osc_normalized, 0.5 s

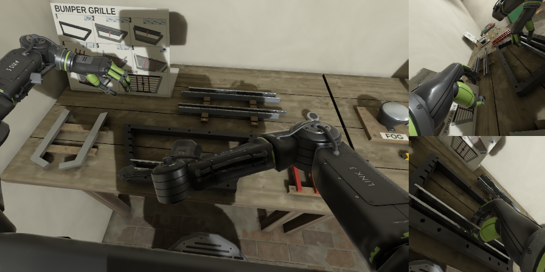R 345 98 32, 12 -2 -99, 99 5 12, 10, tips 15 33 123, 24 58 125, 4 57 124, -10 43 56, -22 42 51. L 547 339 118, 6 -42 -91, -15 89 -42, 39, tips 15 -20 124, 24 -74 125, 7 -74 125, -10 -40 66, -22 -39 59. Base. Head 6 55. Camera 95 11 546, 57 6 -82, 11 -99 0

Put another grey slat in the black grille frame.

[0.036, -0.014, 0.341, 0.000, 0.000, 0.000, 0.76, 0.000, 0.000, 0.000, -0.001, 0.012, 0.000, 0.014, 0.011, 0.007, 0.002, -0.020, 0.066, 0.003, -0.011, 0.056, 0.000, 0.002, 0.000, 0.000, 0.000, 0.000, 0.19, 0.000, 0.000, 0.000, 0.000, 0.000, 0.000, 0.000, 0.000, 0.000, 0.000, 0.000, 0.000, 0.000, 0.000, 0.000, 0.000, 0.000, 0.000, 0.000, 0.000]
